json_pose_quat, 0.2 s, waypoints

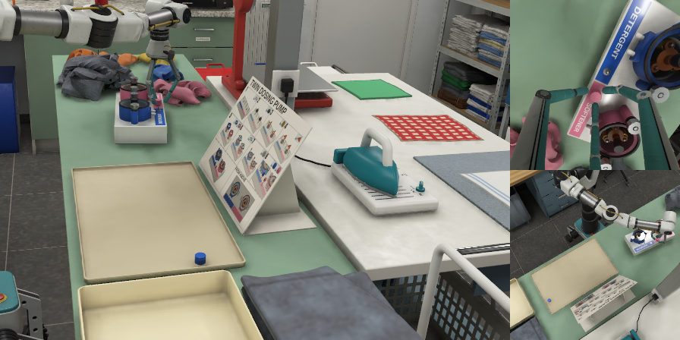R 656 125 84, 0 0 -100, -94 34 0, 32, tips 0 -22 199, 19 12 199, -20 12 199. Base. Camera 24 -1851 752, 42 82 -40, 90 -43 7
{"arm": {"position": [0.656, 0.125, 0.084], "rotation": [0.002, 0.573, -0.819, -0.001], "gripper": 0.032, "thumb": [0.000, -0.022, 0.199], "index": [0.019, 0.012, 0.199], "middle": [-0.020, 0.012, 0.199]}, "base": [0.000, 0.000, 0.000]}

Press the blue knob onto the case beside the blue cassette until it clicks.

{"arm": {"position": [0.656, 0.125, 0.086], "gripper": 0.034, "thumb": [0.000, -0.024, 0.199], "index": [0.021, 0.012, 0.199], "middle": [-0.021, 0.012, 0.200]}}
